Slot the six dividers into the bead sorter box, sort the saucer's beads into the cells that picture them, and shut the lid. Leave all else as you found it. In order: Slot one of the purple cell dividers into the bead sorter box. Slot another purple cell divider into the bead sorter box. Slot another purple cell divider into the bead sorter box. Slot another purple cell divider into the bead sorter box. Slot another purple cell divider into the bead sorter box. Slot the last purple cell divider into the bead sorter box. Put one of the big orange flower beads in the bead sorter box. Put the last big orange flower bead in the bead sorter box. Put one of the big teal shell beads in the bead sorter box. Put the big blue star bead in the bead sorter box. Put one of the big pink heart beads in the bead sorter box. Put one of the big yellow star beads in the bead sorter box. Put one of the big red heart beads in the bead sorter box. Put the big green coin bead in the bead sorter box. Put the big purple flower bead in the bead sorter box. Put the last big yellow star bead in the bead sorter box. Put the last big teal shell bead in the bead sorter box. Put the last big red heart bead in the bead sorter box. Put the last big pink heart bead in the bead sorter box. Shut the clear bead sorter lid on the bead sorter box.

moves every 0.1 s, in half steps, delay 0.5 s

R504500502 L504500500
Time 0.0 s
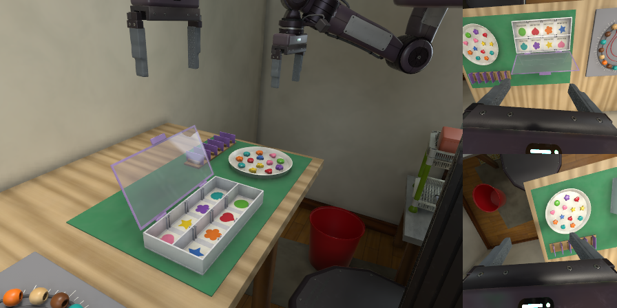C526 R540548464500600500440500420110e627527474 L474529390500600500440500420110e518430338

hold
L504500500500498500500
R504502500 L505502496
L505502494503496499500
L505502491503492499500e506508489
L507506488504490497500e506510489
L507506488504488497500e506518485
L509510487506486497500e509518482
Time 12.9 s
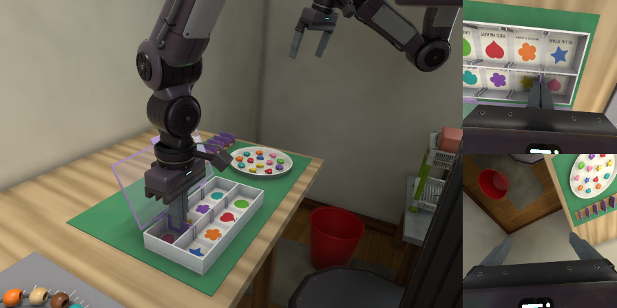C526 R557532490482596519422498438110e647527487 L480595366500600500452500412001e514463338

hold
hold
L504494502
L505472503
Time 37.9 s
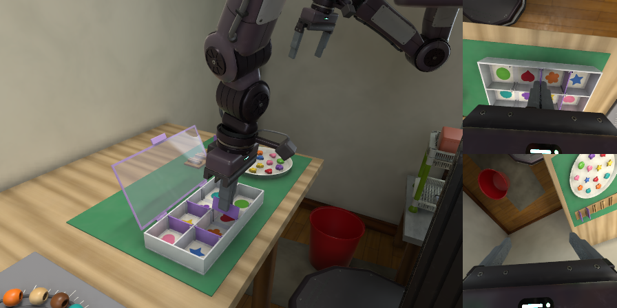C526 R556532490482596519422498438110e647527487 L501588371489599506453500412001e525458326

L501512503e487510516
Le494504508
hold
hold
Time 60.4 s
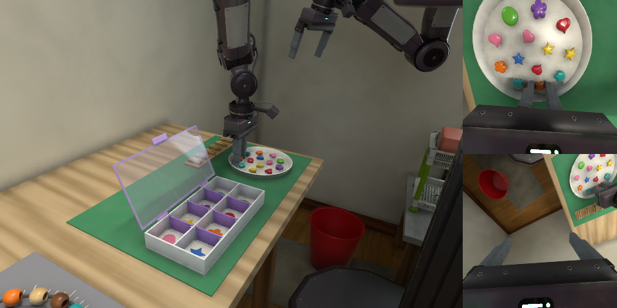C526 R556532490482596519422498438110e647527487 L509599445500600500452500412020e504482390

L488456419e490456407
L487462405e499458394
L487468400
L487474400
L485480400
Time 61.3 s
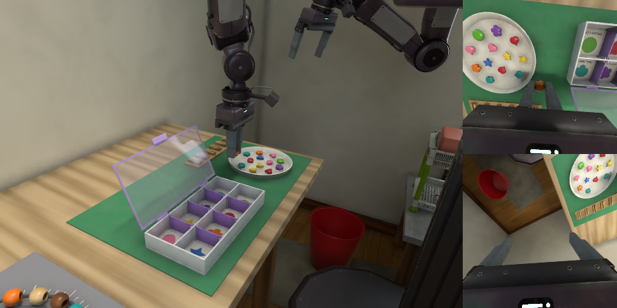C526 R556532489482596519422498438110e647527487 L504584420500600501452500412020e502470366

L484502397
L483504399
L486516407
L489532422
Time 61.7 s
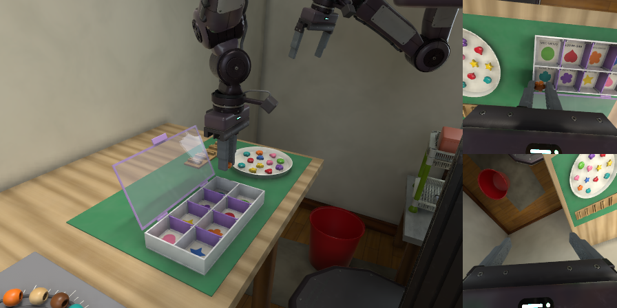C526 R556532490482596519422498438110e647527487 L501581400500600500452500412020e510464345

L495554454
L498568486e463528540
L502562501
L501542503499500502510
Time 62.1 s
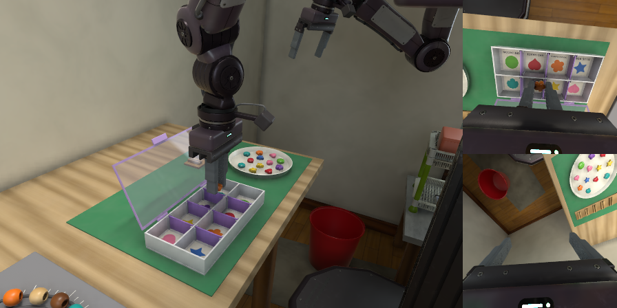C526 R556532490482596519422498438110e647527487 L496582377500600500452500412020e521459330

L507522499500500500509
L506506501
hold
hold
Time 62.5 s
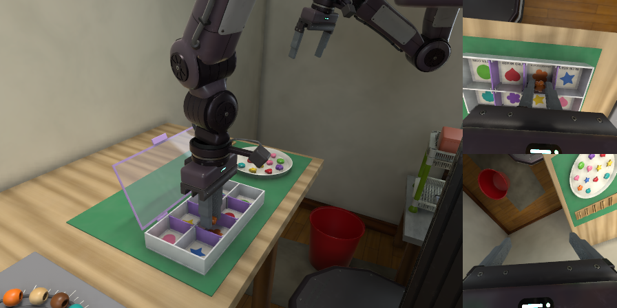C526 R556532490482596519422498438110e647527487 L494594366500600500452500412020e520461331

hold
hold
hold
hold
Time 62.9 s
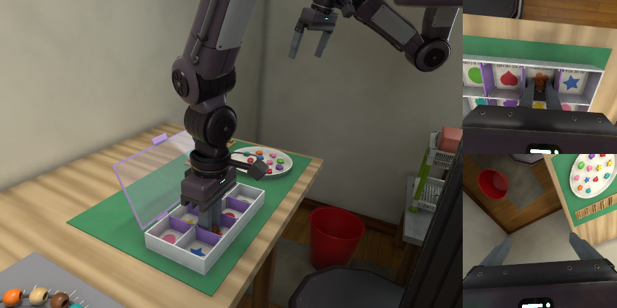C526 R556532490482596519422498438110e647527487 L494599366500600500452500412024e517463335

L504472500
L505442503
L509426518500502500500
L514424541498506499500
L524450571498512499500
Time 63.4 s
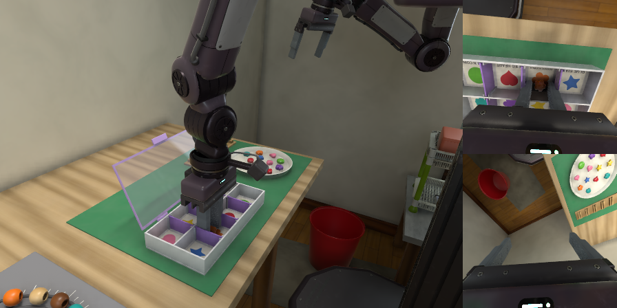C526 R556532490482596519422498438110e647527487 L494599366500600500452500412029e517464335

L530482597500518500500
L534498608500520500500
L535500609498522499500
L536500607500522500500
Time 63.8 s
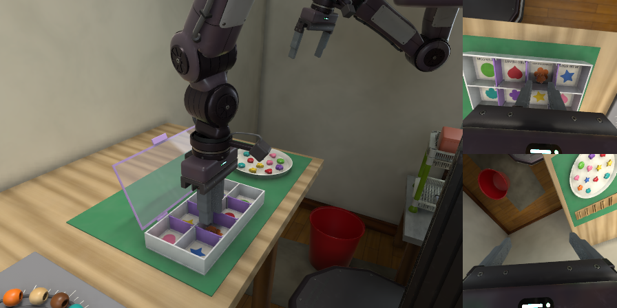C526 R556532489482596519422498438110e647527487 L495588368500600501452500412029e522459329

L537502605500520500500
L538506604500520500500e461524579
L536510603500522500500e465522583
L538514604500522500500e474526584
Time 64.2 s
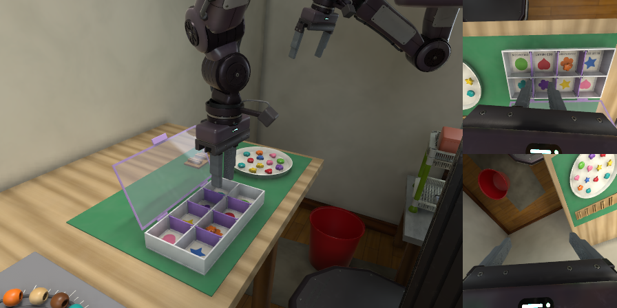C526 R556532490482596519422498438110e647527487 L499581383500600500443500418029e517461335

L541520603500520500500e482530586
L542522601500520500500e490530587
L541524598500520500500e498530585
L541524598500522500500e505528584
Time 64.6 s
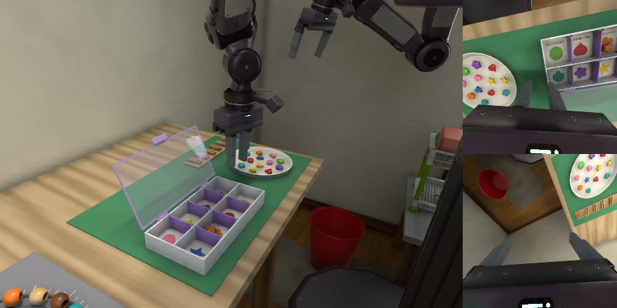C526 R556532490482596519422498438110e647527487 L507582409500600500429500429029e506467352

L540524596500520500500e512526581
L533520578500516500500
L525516556502512501500
L514508530502506501500
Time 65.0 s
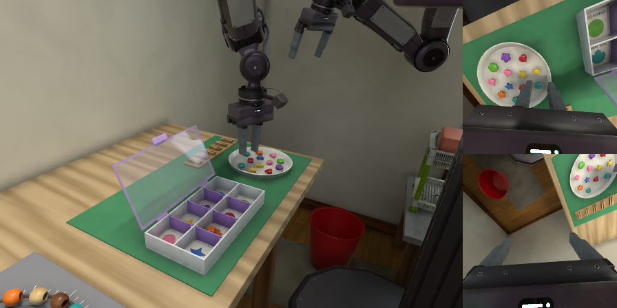C526 R556533490482596519422498438110e647527487 L514585429500600500420500440029e502474375

L507502508
hold
hold
L504520502
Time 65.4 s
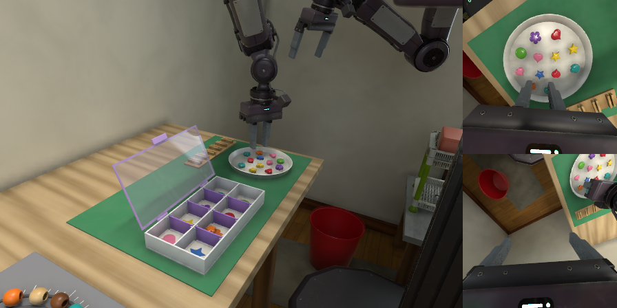C526 R556532490482596519422498438110e647527487 L523591452500600499411500454029e505481396

L504536502
L503534499
L502524501
L503514499
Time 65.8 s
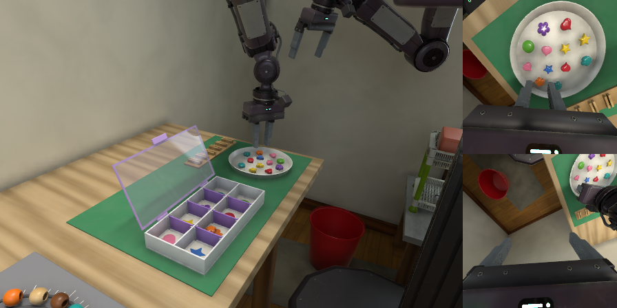C526 R556532489482596519422498438110e647527487 L525592455500600500410500457029e506482399

hold
hold
L504500502500500500471
hold
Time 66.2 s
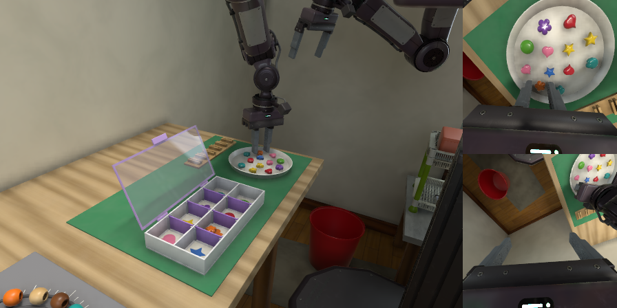C526 R556532490482597519422498438110e647527487 L525597456500600500410500457029e507485400

hold
hold
hold
hold
hold
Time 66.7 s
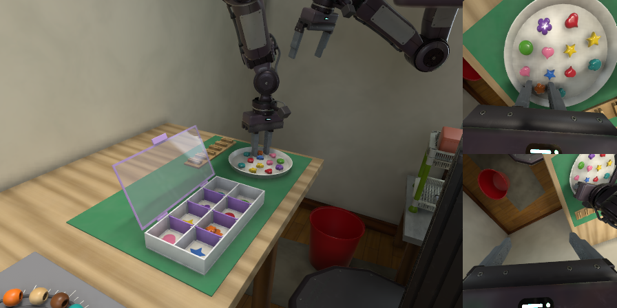C526 R556532490482596519422498438110e647527487 L525599455500600500410500457029e508486401

hold
L501474498
L498450490e477464467
L491452457500494500500
L483468421500486500500
L478482400500482500500
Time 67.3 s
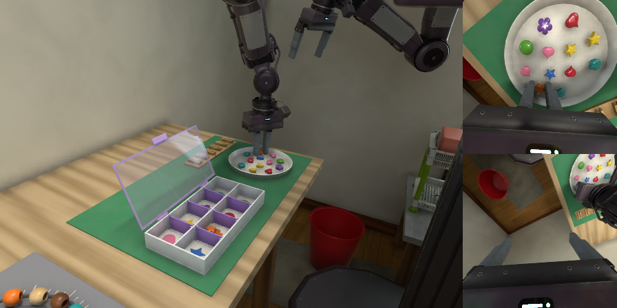C526 R556532490482596519422498438110e647527487 L525599456500600500410500457020e508486401

L478490396498480499500
L477496398498478499500e501470390
L478496400499478502500e508466394
L478496400500480500500
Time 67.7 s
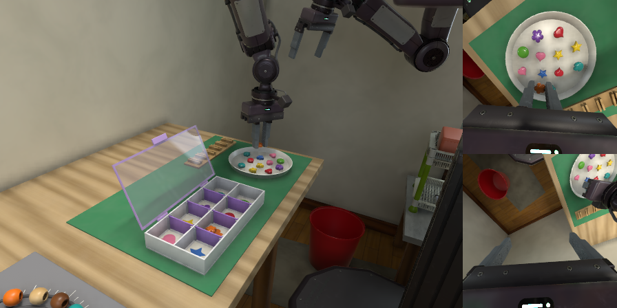C526 R556533490482597519422497438110e647527487 L523590449500600501411500454020e504480395

L479496398498480499500
L477496398498478499500
L477496398500478500500
L477496398500480500500
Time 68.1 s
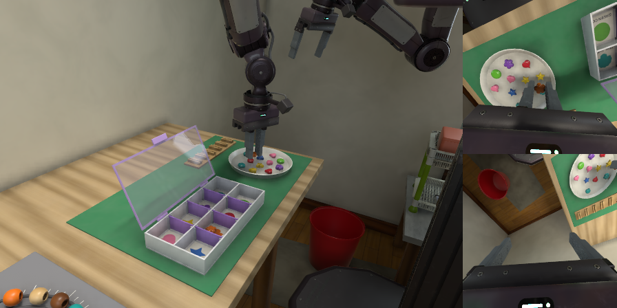C526 R556532489482596519422498438110e647527487 L518588429500600500419500442020e502475373

L477494398499480502500
L476494399499478502500
L478496400500478500500
L475502401500480500500
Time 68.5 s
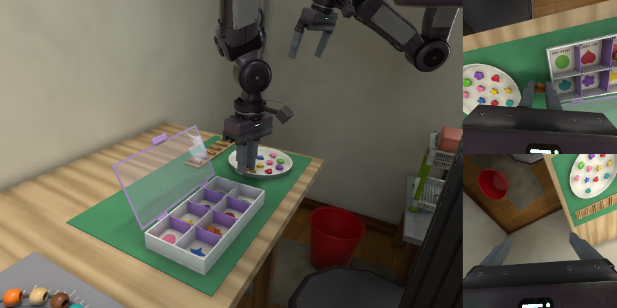C526 R556532490482596519422498438110e647527487 L511587403500600500431500428020e507469351

L479512407500482500500
L486538436500488500500
L494560468
L499558488
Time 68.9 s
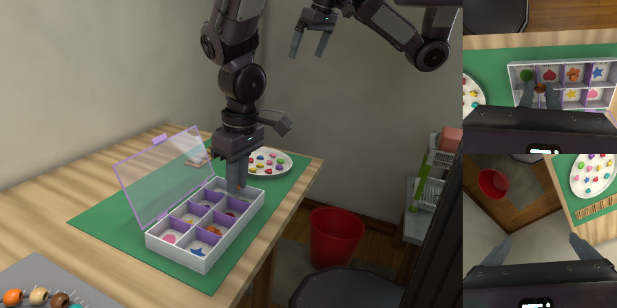C526 R556532490482596519422498438110e647527487 L506585383500600500441500419020e518462333

L503542499499500502510
L505522503500500500509e479514523
L506506501500500500500
hold
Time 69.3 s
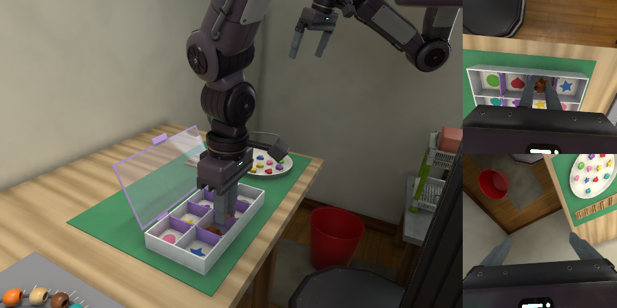C526 R557532489482596519422498438110e647527487 L501591363500600501452501412020e525458326

L505500498
hold
hold
hold
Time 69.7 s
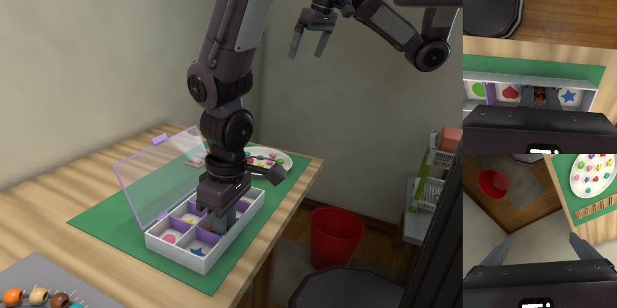C526 R556533490482596519422498438110e647527487 L501599363500600500452500412020e520462331

hold
L504474502
L503444504
L506428519
L511428540500502500500
L515458571498504499500
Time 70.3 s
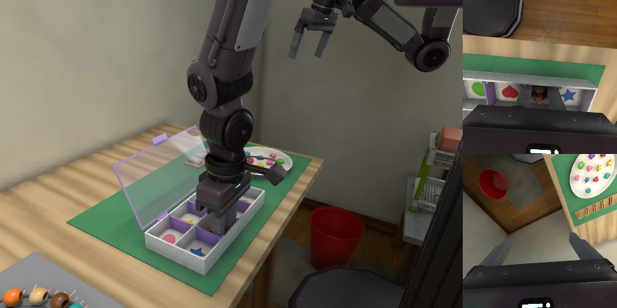C526 R556532490482596519422498438110e647527487 L501599363500600500452500412029e520462331

L518492595498504499500
L518510609500506500500
L518512609500506500500
L519512605500504500500
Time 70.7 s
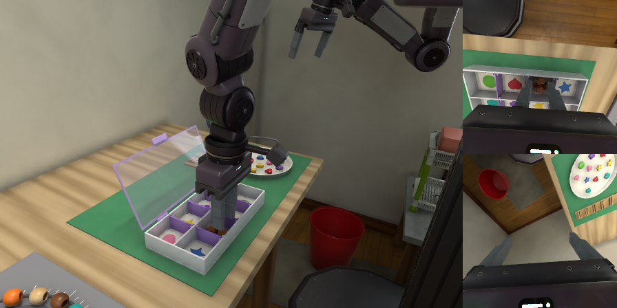C526 R556532490482596519422498438110e647527487 L501588364500600500452500412029e525458326

L522512604500504500500e453528577
L522512604500506500500e457526581
L519512605500506500500
L519512605500506500500
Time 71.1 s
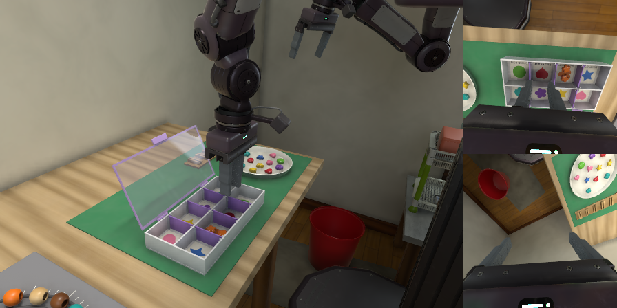C526 R556533490482596519422498438110e647527487 L504584383500600500449500414029e518461333

L519512605500504500500
L519512602500504500500
L518512604500506500500e494524585
L520512603500506500500e498518585
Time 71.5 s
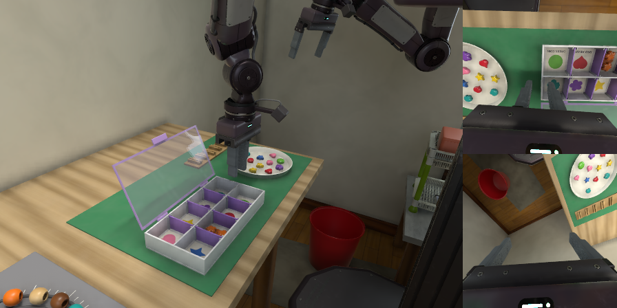C526 R556532490482596519422498438110e647527487 L507586406500600500446500416029e507468351

L518512600500504500500e506518580
L515510583500504500500
L512506558
L507504529
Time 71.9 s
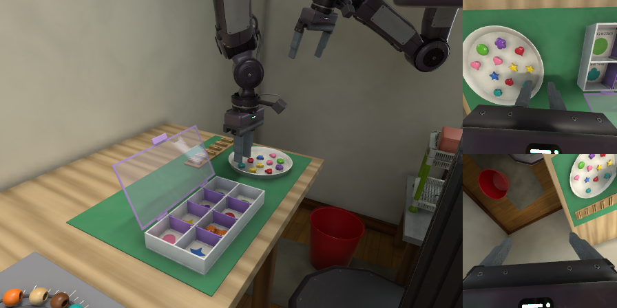C526 R556532490482596519422498438110e647527487 L510589426500600500443500418029e503476372

hold
L503500499
hold
L504504502
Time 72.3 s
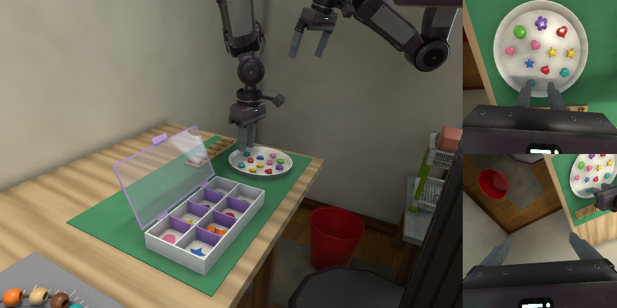C526 R556532490482596519422498438110e647527487 L514591448500600500440500420029e504480392

L502520501
L503534499500502500500
L503532499
L502524501
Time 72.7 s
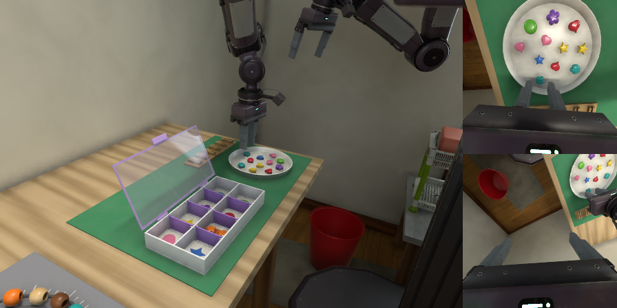C526 R556532489482596519422498438110e647527487 L515592453500600500439500420029e505481395

hold
hold
L502500501500500500471
hold
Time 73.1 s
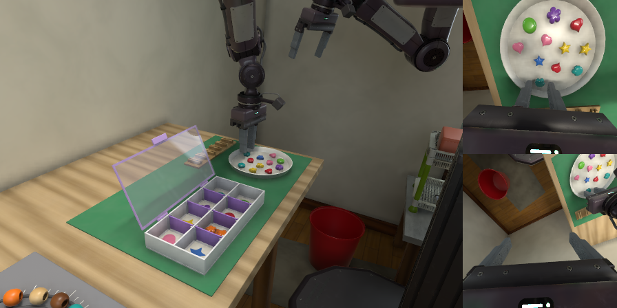C526 R556532490482596519422498438110e647527487 L515596453500600500439500421029e506483396

hold
hold
hold
hold
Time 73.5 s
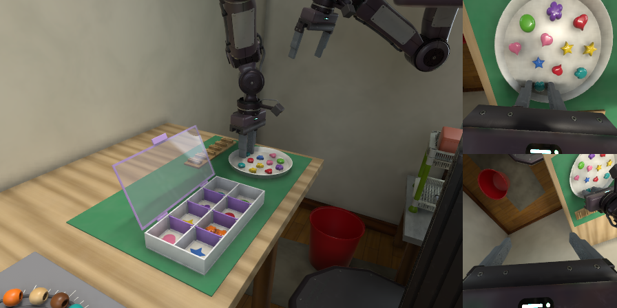C526 R556532490482596519422498438110e647527487 L515599453500600500439500421029e507485397

hold
hold
L501478494
L499458481501498503500e479468462
L489456451501496503500
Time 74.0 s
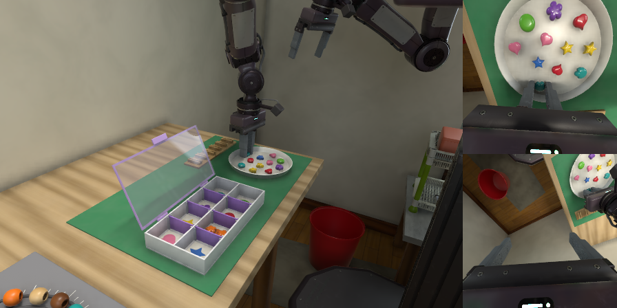C526 R556532490482596519422498438110e647527487 L514599453500600500439500421020e507485397

L482468423501494503500
L476476408503492504500
L473480405503492504500
L473482405503492504500
L472484406502492505500e516464393
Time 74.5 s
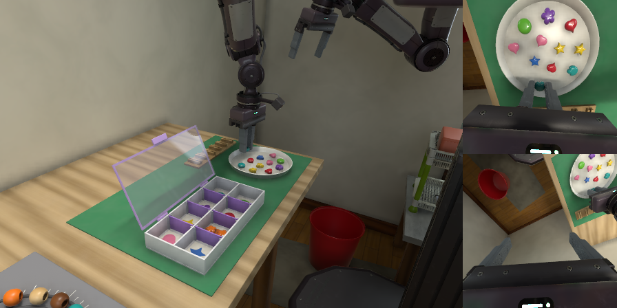C526 R556533490482597519422498438110e647527487 L514593450499600501439500420020e505482394

L470486407503492506500e523462399
L467490408503492504500
L465502412503492504500
L468518420502492505500
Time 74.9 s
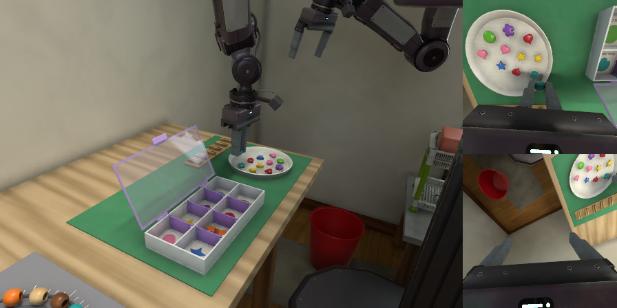C526 R556532489482596519422498438110e647527487 L507587430496600503444500417020e502475373

L478542448
L491560479
L497558496
L502542501500500500510
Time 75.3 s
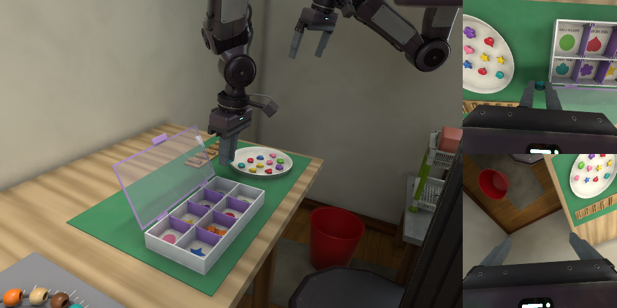C526 R556532490482596519422498438110e647527487 L500584412493600504449500414020e507468352

L504520500
L505506498
hold
L504500502
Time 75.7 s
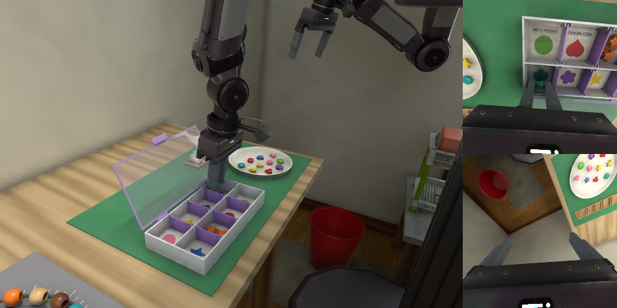C526 R556532489482596519422498438110e647527487 L495594399491599505452500412020e510469346

hold
hold
hold
hold
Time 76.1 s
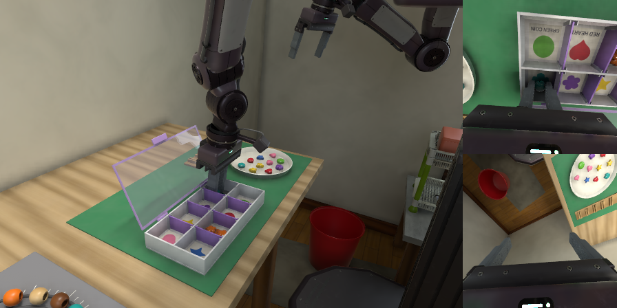C526 R556532490482596519422498438110e647527487 L495598399491599505452500412020e509471349

L504472500e502482488
L505444503e507470474
L513426514500498500500e511470470
L528424528499496497500e506472480
L548452555497492496500
